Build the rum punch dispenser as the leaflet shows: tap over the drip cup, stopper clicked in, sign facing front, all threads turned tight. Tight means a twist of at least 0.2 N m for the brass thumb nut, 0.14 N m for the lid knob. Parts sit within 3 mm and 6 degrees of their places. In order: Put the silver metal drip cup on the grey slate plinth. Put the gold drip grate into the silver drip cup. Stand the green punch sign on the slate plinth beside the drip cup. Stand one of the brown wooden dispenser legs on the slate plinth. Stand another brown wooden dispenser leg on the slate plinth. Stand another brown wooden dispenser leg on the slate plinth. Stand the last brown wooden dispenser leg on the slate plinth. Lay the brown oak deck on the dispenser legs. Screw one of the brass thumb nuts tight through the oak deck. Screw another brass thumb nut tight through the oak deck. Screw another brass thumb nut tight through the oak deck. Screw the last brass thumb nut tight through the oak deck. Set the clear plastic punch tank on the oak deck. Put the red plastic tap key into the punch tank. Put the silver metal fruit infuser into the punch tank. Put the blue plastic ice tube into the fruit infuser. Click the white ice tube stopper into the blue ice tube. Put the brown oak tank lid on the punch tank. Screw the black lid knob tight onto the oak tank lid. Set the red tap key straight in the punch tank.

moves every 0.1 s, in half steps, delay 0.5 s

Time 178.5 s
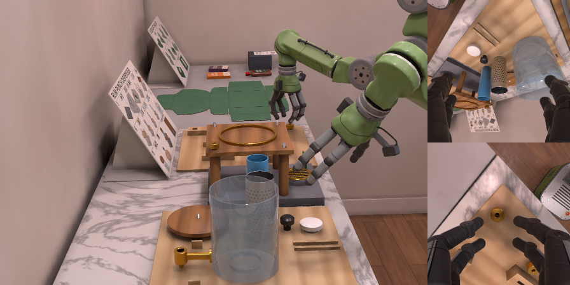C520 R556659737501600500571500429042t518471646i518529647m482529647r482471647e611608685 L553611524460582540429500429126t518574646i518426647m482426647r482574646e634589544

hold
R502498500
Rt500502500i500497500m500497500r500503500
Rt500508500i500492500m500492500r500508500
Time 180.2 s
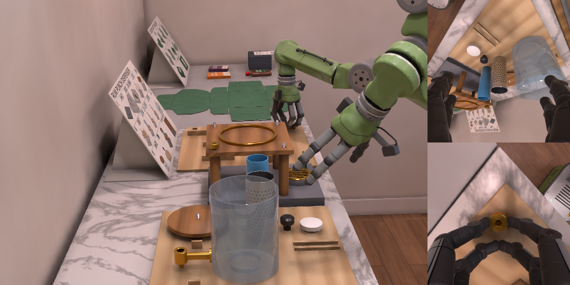C520 R555664737500600500570500429020t518482645i518518646m482505641r482495641e612610684 L553611524460582540429500429126t518574646i518426647m482426647r482574646e634589544

R502472500
R502482498
hold
hold
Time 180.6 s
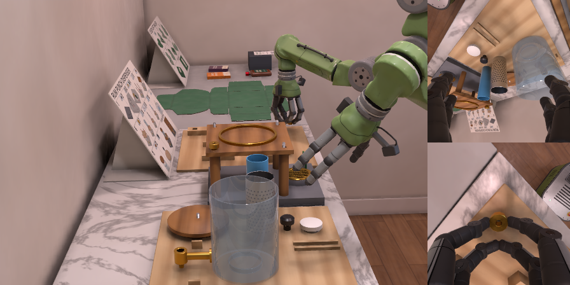C520 R555658737500600500570500429020t518482645i518518646m482505642r482495642e611608685 L553611524460582540429500429126t518574646i518426647m482426647r482574646e634589544

hold
R498494492500496500500
R494490484500492500500
R485484468500486502500
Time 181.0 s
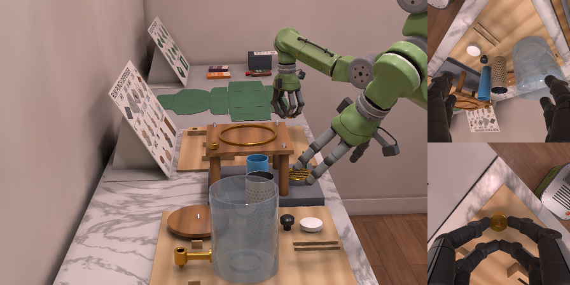C520 R556655737500600500570500429020t518482645i518518646m482505642r482495642e611606685 L553611524460582540429500429126t518574646i518426647m482426647r482574646e634589544

R477478452500480502500
R469472437500474500500
R461466423500468500500
R454462413500464500500
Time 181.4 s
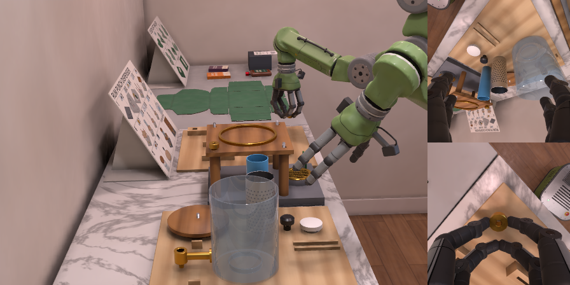C520 R555654735500600500572500431020t518482645i518518646m482505642r482495642e611606684 L553611525460582540429500429126t518574646i518426647m482426647r482574646e634589544

R452462407498462500500
R452462405498460500500
R452462407498460500500
R452462407498460500500
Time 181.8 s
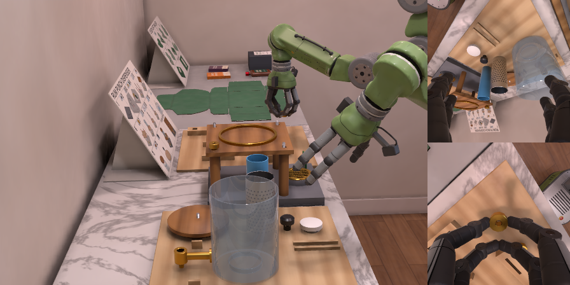C520 R548649722500600501584501446020t518482645i518518646m482505642r482495642e610604679 L553611524460582540429500429126t518574646i518426647m482426647r482574646e634589544

R452464407498460500500
R450464407500460502500
R450464407500460502500
R450464405498460500500
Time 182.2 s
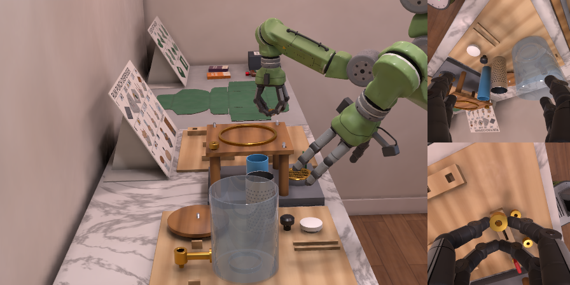C520 R535640700500600500597500476020t518482645i518518646m482505642r482495642e605600673 L553611524460582540429500429126t518574646i518426647m482426647r482574646e634589544

R450464405498460500500
R452466407500460500500
R452466407500460502500
R452468409498462502500
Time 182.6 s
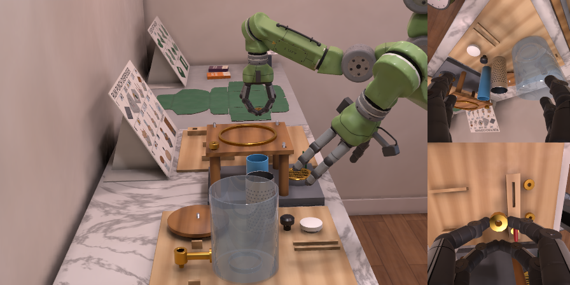C520 R526633682499600501600501502020t518482645i518518646m482505642r482495642e598595667 L553611524460582540429500429126t518574646i518426647m482426647r482574646e634589544

R456470415498462500500
R463474425500466500500
R467478437500472502500
R473482450498478502500
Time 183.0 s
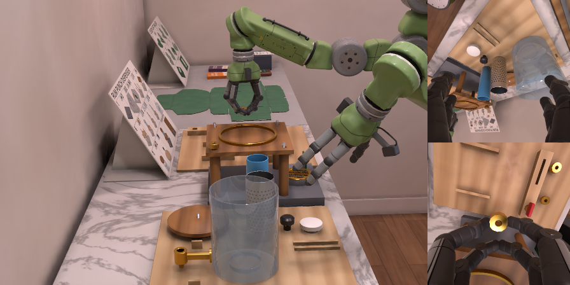C520 R513625659500600501593500536020t518482645i518518646m482505642r482495642e588588660 L553611524460582540429500429126t518574646i518426647m482426647r482574646e634589544

R481486462498484502500
R490490476500488502500
R496494486
R500496494
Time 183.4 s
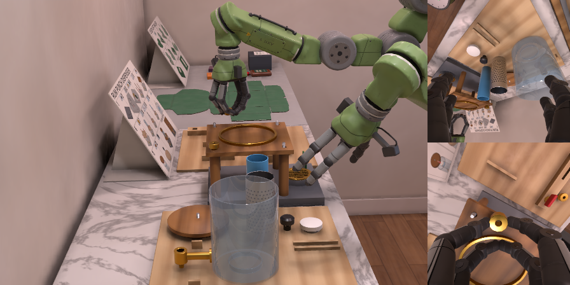C520 R505621645500600501584499555020t518482645i518518646m482505642r482495642e578582653 L553612524460582540429500429126t518574646i518426647m482426647r482574646e634589544

hold
R502498502
R502498502500498500500
hold
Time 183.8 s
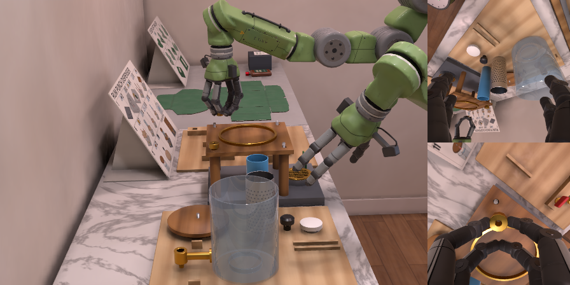C520 R502619638500600501578500562020t518482645i518518646m482505642r482495642e575580650 L553611524460582540429500429126t518574646i518426647m482426647r482574646e634589544

hold
hold
hold
R504498502
R504498504
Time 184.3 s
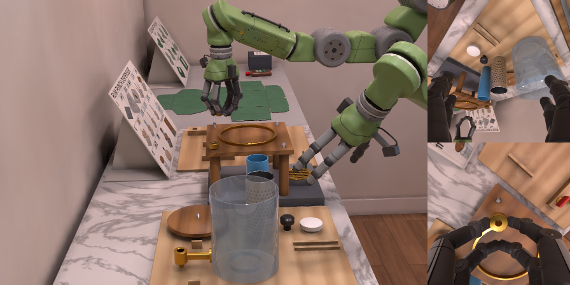C520 R502619638500600501578500563020t518482645i518518646m482505642r482495642e575580649 L553611524460582540429500429126t518574646i518426647m482426647r482574646e634589544

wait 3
R498502508
R492506514
R488512518
R486516520
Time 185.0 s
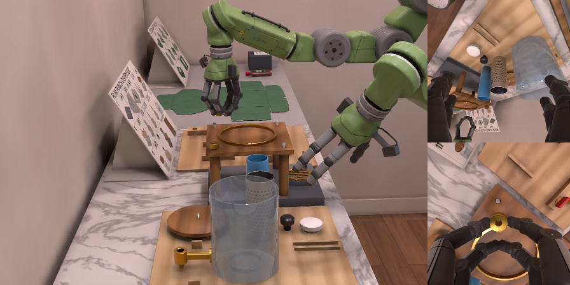C520 R502619639500600501578500563020t518482645i518518646m482505642r482495642e575580650 L553611524460582540429500429126t518574646i518426647m482426647r482574646e634589544

R490516516
R496514508498500502500
R502512502
R504510500
R504508500
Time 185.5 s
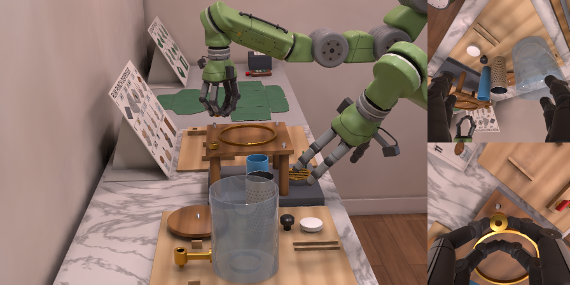C520 R499622642500600501578500563020t518482645i518518646m482505642r482495642e573581651 L553611524460582540429500429126t518574646i518426647m482426647r482574646e634589544

R504508500
R502510500
R502508500
R502504502
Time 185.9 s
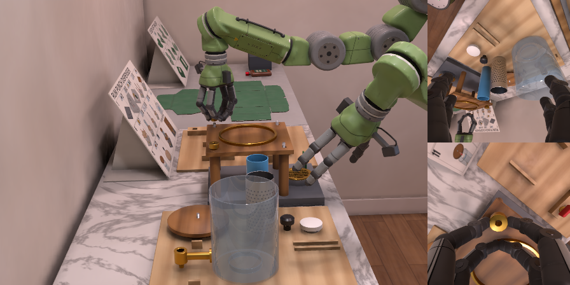C520 R498625643500600500578501563020t518482645i518518646m482505642r482495642e573583652 L553611524460582540429500429126t518574646i518426647m482426647r482574646e634589544

hold
hold
R502500500500516500500
R498500498500534500500
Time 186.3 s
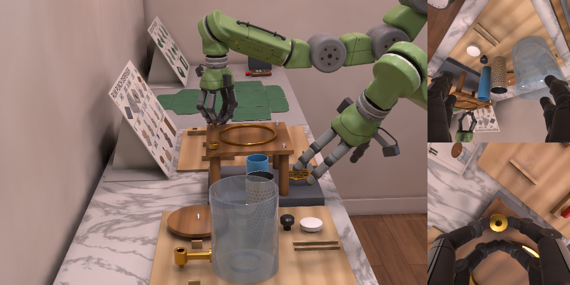C520 R498627643500600500578501563020t518482645i518518646m482505642r482495642e573585652 L553611524460582540429500429126t518574646i518426647m482426647r482574646e634589544

R494500496500556500500
R492500496500576500500
R490500498500594500500
R486500500498606500500
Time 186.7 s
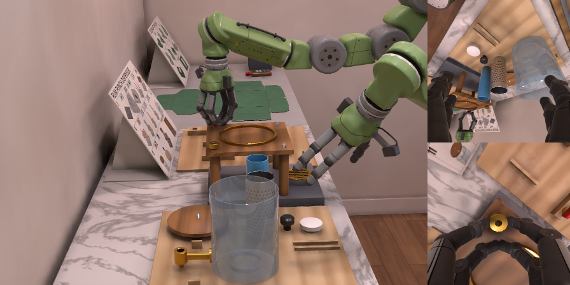C520 R498627643499600500580501560020t518482645i518518646m482505642r482495642e573584652 L553611524460582540429500429126t518574646i518426647m482426647r482574646e634589544

R486500504498612500500
R486500508500612500500
R488500512500612500500
R490500514498612500500
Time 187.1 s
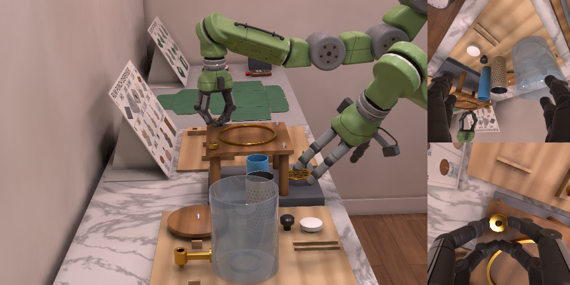C520 R496628642499600500598501520020t518482645i518518646m482505642r482495642e571580651 L553611524460582540429500429126t518574646i518426647m482426647r482574646e634589544

R494500516498612500500e490482508
R496500518500612500500e492494508
R500500520500612500500e494498508
R504500520500612500500e498502508
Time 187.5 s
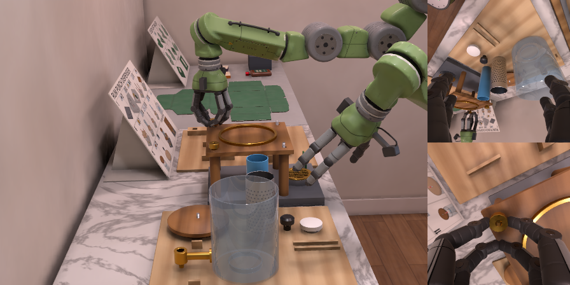C520 R492628643500600500581500442020t518482645i518518646m482505642r482495642e569574652 L553611524460582540429500429126t518574646i518426647m482426647r482574646e634589544

R508500518500614500500e500502508
R510500518500614500500e504508508
R514500516498612500500e508504508 Le496502498
R516500512498612500500e510508506
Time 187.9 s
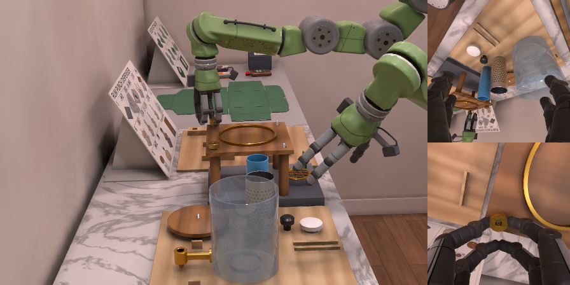C520 R491628646500600500501500400020t518483645i518518646m482505642r482495642e568571653 L553611524460582540429500429126t518574646i518426647m482426647r482574646e634589544

R518500510500612500500e512504504 Le496504498
R520500506500612500500e512510502
R520500502500612500500e514506500 Le496504498
R520500498500612500500e512506498
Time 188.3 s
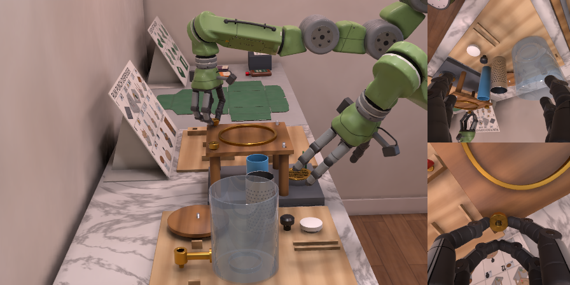C520 R492628650500600500434500425020t518483645i518518646m482505642r482495642e569572655 L553612524460582540429500429126t518574646i518426647m482426647r482574646e634589544

R520500494500612498500
R518500492500612498500e510506496 Le498494500
R516500490500614500500e506512494
R514500486500614500500
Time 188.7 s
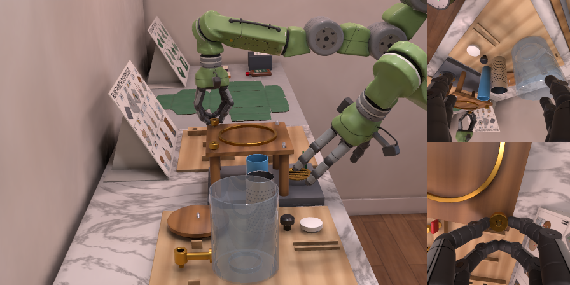C520 R495628651499600500400499498020t518483645i518518646m482505642r482495642e573574656 L553611524460582540429500429126t518574646i518426647m482426647r482574646e634590544

R510500484498612500500e502500492
R506500484500608500500e496502492
R504500486500594498500e494496492
R502500490500572500500e494496494
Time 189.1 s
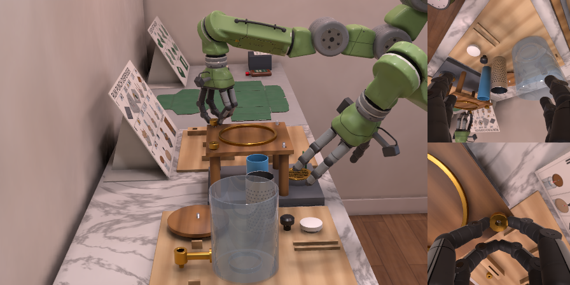C520 R499628650500600500432500573020t518483645i518518646m482505642r482495642e576575655 L553611524460582540429500429126t518574646i518426647m482426647r482574646e634589544

R502500496500540500500e496502498
hold
hold
hold
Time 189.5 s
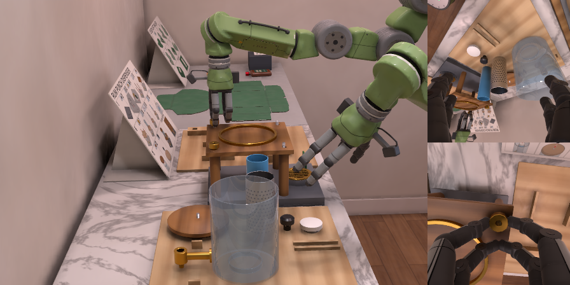C520 R500628646500600500513500599020t518483645i518518646m482505642r482495642e577575653 L553611524460582540429500429126t518574646i518426647m482426647r482574646e634589544

Rt500511496i500483494m500491496r500509496
R502498502500496500500t500501500i500499500m500499500r500501500
R502498504500490500500t500499500i500501500m500501500r500499500
R504500504498480500500t500499500i500501500m500501500r500499500
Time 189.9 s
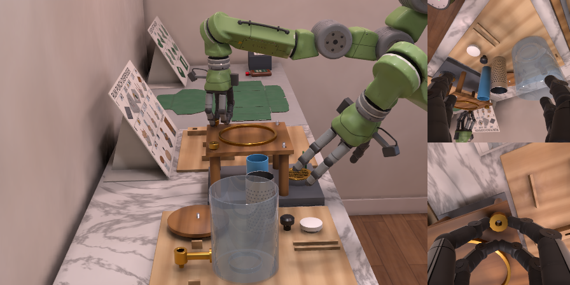C520 R500628645500600500530500595020t518483645i518518646m482505642r482495642e577575653 L553611524460582540429500429126t518574646i518426647m482426647r482574646e634590544

R504500508498462500500t500498499i500502499m500502499r500498499
R500498510500442500500t500498500i500502500m500502500r500498500
R496498512500416500500t500497500i500503500m500503500r500497500
R494498514500394502500i500501500m500508502r500492502
R490498512500384502500i500501500m500511503r500489503
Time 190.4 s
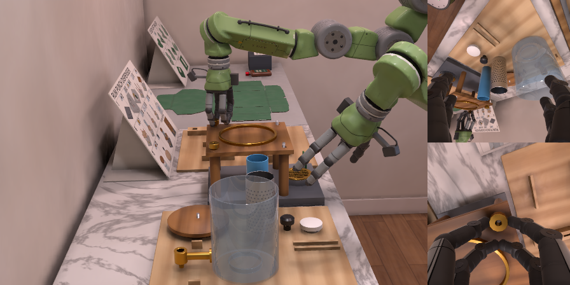C520 R500628645500600500523500597024t518480646i518520646m482507643r482493643e577575653 L553611524460582540429500429126t518574646i518426647m482426647r482574646e634590544

R490498506500384502500m500511503r500489503
R488498502500384500500t500500501i500501501m500508503r500492503
R490500498502382500500t500499501m500505502
R494498494500382502500m500503501r500497501
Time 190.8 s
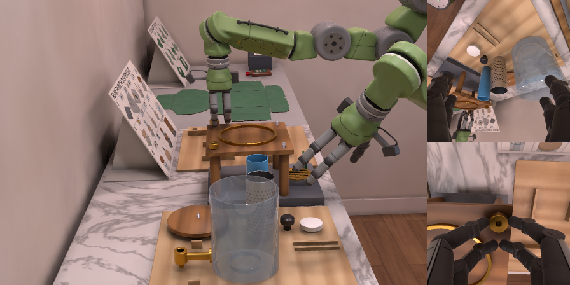C520 R499628647500600500475500597028t518478646i518522646m482509642r482490642e575578654 L553611524460582540429500429126t518574646i518426647m482426647r482574646e634590544

R498500492500384502500
R500498494500384500500
R502498494500384500500m500501500
R504500496500384500500
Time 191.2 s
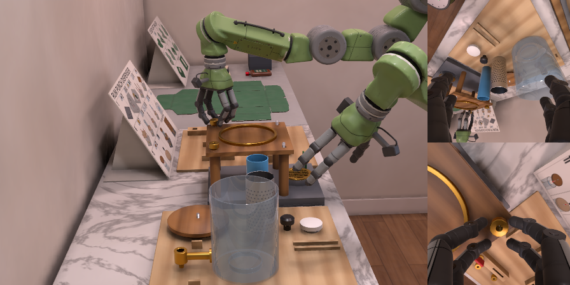C520 R496628648500600500406500533031t518477647i518523647m482521646r482478646e572579654 L553611524460582540429500429126t518574646i518426647m482426647r482574646e634590544

R504500498500384500500
R502498500500382502500
R502498502500382502500
R504500502500384500500
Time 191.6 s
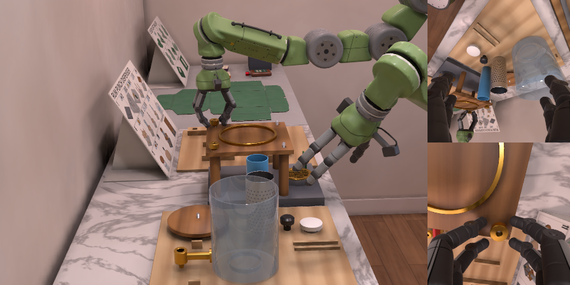C520 R495628647500600500414500450031t518476647i518523647m482523647r482477647e571582654 L553611524460582540429500429126t518574646i518426647m482426647r482574646e634590544

R504500502500384500500
R504500500500384500500
R502498500500384502500
R502498500500384502500
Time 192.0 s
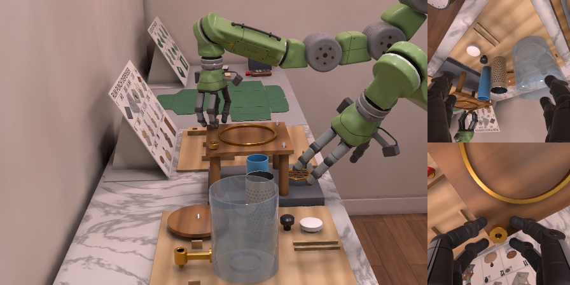C520 R495628646499600500483500401031t518476647i518523647m482524647r482477647e570585653 L553611524460582540429500429126t518574646i518426647m482426647r482574646e634590544

R504498502502384500500
R504498502502384500500
R504500500500382500500
R502498500500384502500
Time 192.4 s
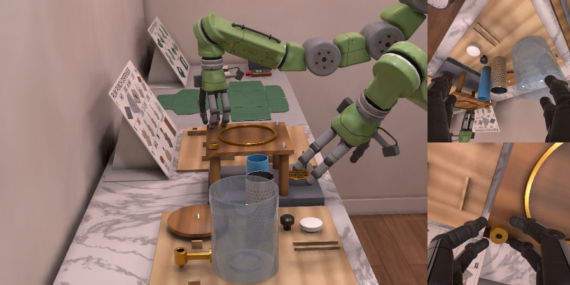C520 R495628646500600499564500423031t518476647i518523647m482524647r482477647e570587653 L553611524460582540429500429126t518574646i518426647m482426647r482574646e634590544

R502498500500388502500
R504498502500408500500
R504498502500434500500
R504498502500466500500
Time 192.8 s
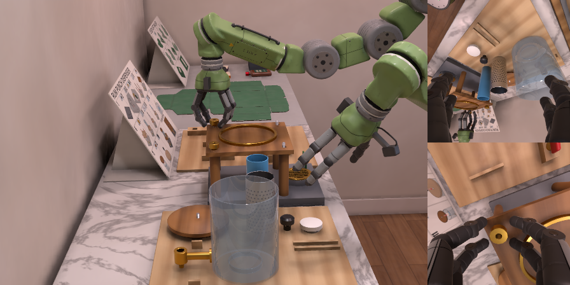C520 R495629646500600500599500488031t518476647i518523647m482524647r482477647e569589653 L553611524460582540429500429126t518574646i518426647m482426647r482574646e634590544

R504498500
R504498500500498500500
hold
hold
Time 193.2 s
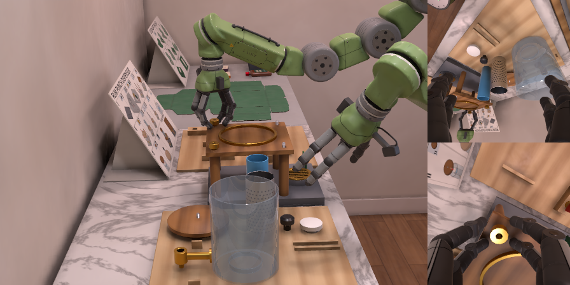C520 R495629646500600500578500562031t518476647i518523647m482524647r482477647e568591653 L553611524460582540429500429126t518574646i518426647m482426647r482574646e634590544

R504498502500502500500t500503500i500497500m500497500r500503500
Rt500505500i500494500m500495500r500505500
R504498502500502500500t500505500m500495500r500505500
R502498500500504500500t500505500i500494500m500495500r500505500
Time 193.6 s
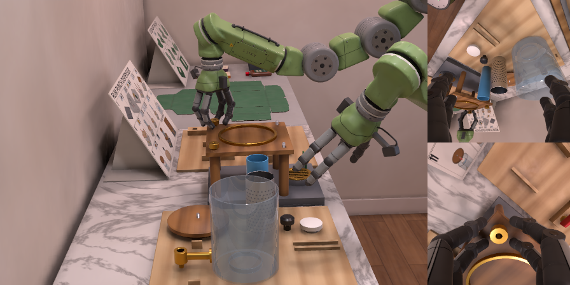C520 R495628646500600500575500566031t518476647i518523647m482524647r482477647e568591653 L553611524460582540429500429126t518574646i518426647m482426647r482574646e634590544

Rt500505500i500494500m500495500r500505500
Rt500505500i500494500m500495500r500505500
R504498502498502500500t500505500i500494500m500495500r500505500
R504498502498504500500t500505500i500494500m500495500r500505500
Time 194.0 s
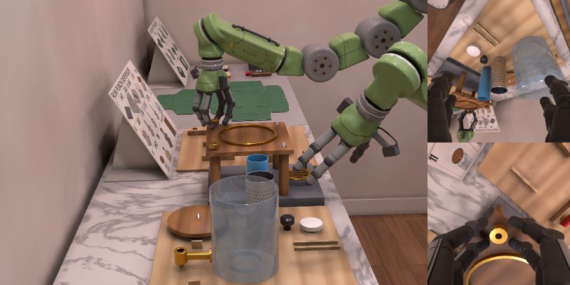C520 R495629646500600500575500566024t518480647i518520647m482521647r482480647e568591653 L553611524460582540429500429126t518574646i518426647m482426647r482574646e634590544

Rt500505500i500494500m500495500r500505500
R504498500500502502500t500505500i500494500m500495500r500505500
R504498500500508502500t500505500i500495500m500495500r500505500
R504498500500514500500t500500499i500499499m500494500r500505500
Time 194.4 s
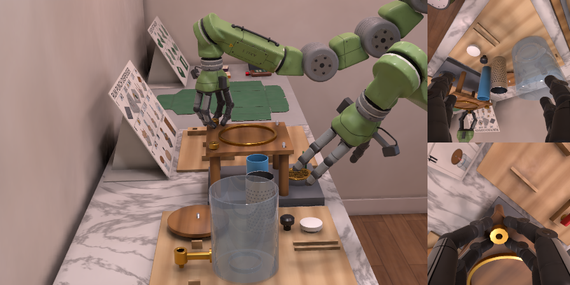C520 R495629646500600500577500564011t518486647i518513647m482515647r482485647e568590653 L553611524460582540429500429126t518574646i518426647m482426647r482574646e634590544

R504498500500530498500t500506497i500491495m500492496r500508496
R502498500500552500500t500515492i500477487m500479488r500521488
R502498500500580500500t500522488i500469481m500472481r500529481
R504496502500604500500t500522487i500468479m500470480r500530480
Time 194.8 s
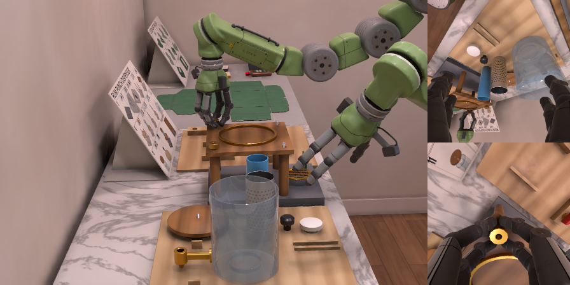C520 R495629647499600500578501562001t518491647i518508648m482510647r482491647e569591653 L553611524460582540429500429126t518574646i518426647m482426647r482574646e634590544

R504494502500614500500t500522486i500468477m500471479r500530479
R504494502500616500500t500523485i500467476m500469478r500531478
R504494500500618500500
R504494500500618500500
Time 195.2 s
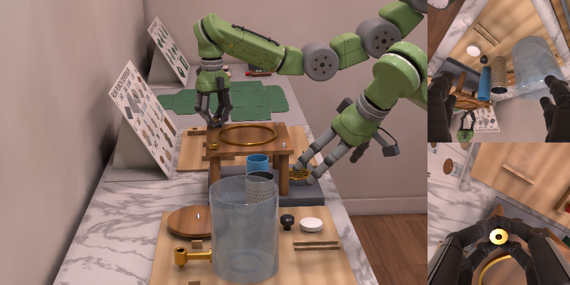C520 R495629646500600500596500527000t518496645i518502645m482503644r482497644e569590653 L553612524460582540429500429126t518574646i518426647m482426647r482574646e634590544

R504494502500618500500e498488500
R504494502500616500500i500466475
R504494502500616500500
R504494502498618500500
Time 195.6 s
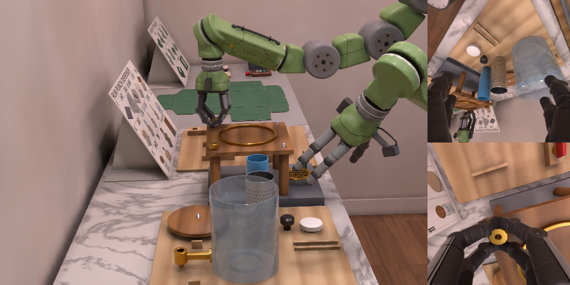C520 R495629646500600500589500455000t519496645i518502645m482503644r482497644e570587653 L553612524460582540429500429126t518574646i518426647m482426647r482574646e634590544

R504494502498618500500
R504496502500618500500e498482500
R504494500500616500500
R504494500500616500500
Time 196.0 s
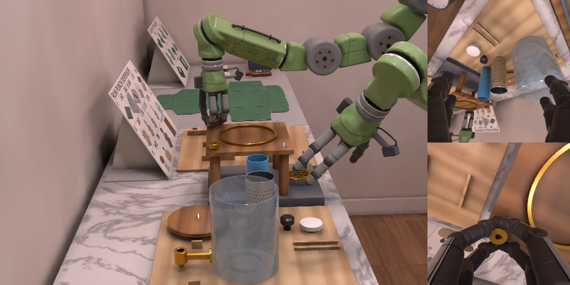C520 R495629646500600500523500403000t520496645i518503645m482503644r482497644e571585653 L553612524460582540429500429126t518574646i518426647m482426647r482574646e634590544

R504494500498618500500
R504494500498618500500e496482500
R504494500500616500500
R504496500500616500500
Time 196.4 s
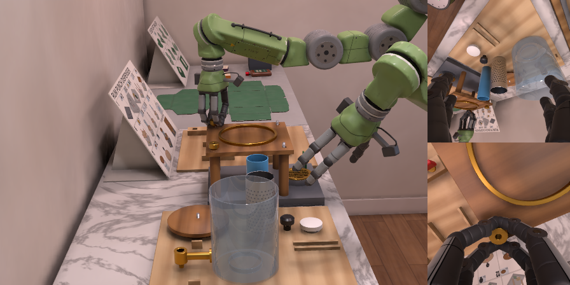C520 R495629646500600500432500427000t520496645i518503645m482503644r482497644e572581653 L553611524460582540429500429126t518574646i518426647m482426647r482574646e634589544

R504496500500618500500
R504496502500618500500e498486500
R504494502500618500500e496496500
R504494502500616500500e496500500
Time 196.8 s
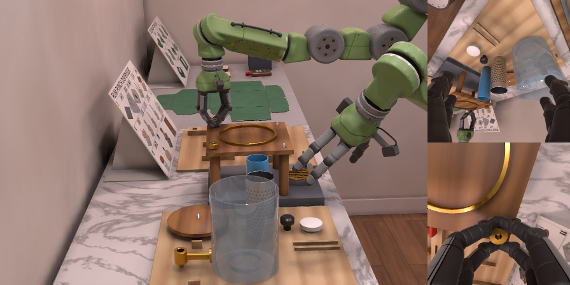C520 R495629647500600500400500505000t520497644i518503646m482503644r482497644e572577654 L553611524460582540429500429126t518574646i518426647m482426647r482574646e634589544

R502496500500616500500e496498500
R504496500500614500500e496498500
R504494500500598500500
R504496502500574500500
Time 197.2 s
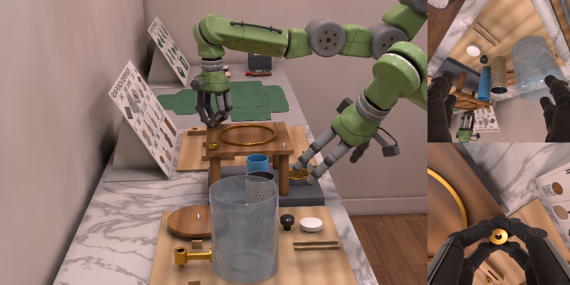C520 R495629646500600500431500573000t520497644i518503646m482503644r482497644e572574654 L553612524460582540429500429126t518574646i518426647m482426647r482574646e634590544

R504496502500540500500i500464473
R504494502500514500500t498516491i500471480m500475484r500525484
Rt498514493i500473483m500478487r500522487
Ri500472482
